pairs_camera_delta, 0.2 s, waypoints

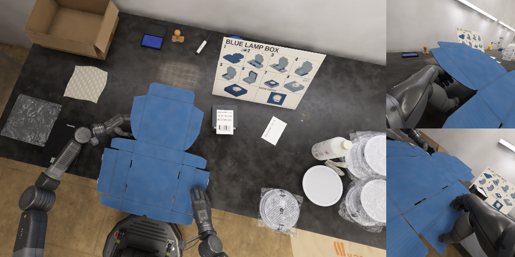R 6 326 1043, -15 -8 99, -14 -99 -10, 80, tips 16 -1 124, 21 94 126, 4 95 125, -12 95 122, -27 94 107. L -273 1 1094, 75 32 59, -45 89 9, 40, tips 15 -19 124, 21 -74 125, 4 -75 125, -12 -75 122, -28 -77 109. Base. Camera 1113, 0 -23 -97

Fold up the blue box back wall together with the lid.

R: position x=+0 y=-1 z=+4 rotation rx=-5.0 ry=-1.5 rz=+0.3 grip=-1 thumb thumb_x=-1 thumb_y=+0 thumb_z=-1 index index_x=+0 index_y=+0 index_z=+0 middle middle_x=+0 middle_y=+0 middle_z=+0 ring ring_x=+0 ring_y=+0 ring_z=+0 little little_x=+0 little_y=+1 little_z=-1 | L: position x=+1 y=+0 z=-1 rotation rx=+0.0 ry=-0.1 rz=-0.2 grip=-1 thumb thumb_x=+0 thumb_y=+0 thumb_z=+0 index index_x=+0 index_y=+0 index_z=+0 middle middle_x=+0 middle_y=+0 middle_z=+0 little little_x=+0 little_y=+0 little_z=+0 | base forward=+1 left=+0 turn_left=+0.0
